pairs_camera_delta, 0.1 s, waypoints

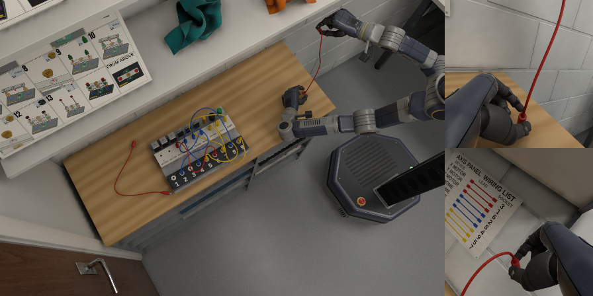R 352 -422 1289, -56 -7 83, -66 -57 -49, 1, tips 15 36 124, 16 59 125, 7 45 63, -10 43 56, -22 42 51. L 354 -241 1575, 65 -32 70, 39 92 5, 8, tips 15 -30 125, 16 -63 126, 6 -43 74, -10 -40 66, -22 -40 59. Base. Camera 1444, 1 -32 -95

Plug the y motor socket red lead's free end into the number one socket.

R: grip=-1 thumb thumb_x=+2 thumb_y=+16 thumb_z=-6 index index_x=+3 index_y=-15 index_z=-5 middle middle_x=+0 middle_y=+0 middle_z=+0 ring ring_x=+0 ring_y=+0 ring_z=+0 little little_x=+0 little_y=+0 little_z=+0 | L: position x=+0 y=+0 z=+1 rotation rx=-0.5 ry=-0.1 rz=-0.1 grip=-8 thumb thumb_x=-1 thumb_y=-6 thumb_z=+0 index index_x=+1 index_y=+7 index_z=+0 middle middle_x=+0 middle_y=+0 middle_z=-1 ring ring_x=+0 ring_y=+0 ring_z=+0 little little_x=+0 little_y=+0 little_z=+0 | base forward=+0 left=-1 turn_left=+0.0
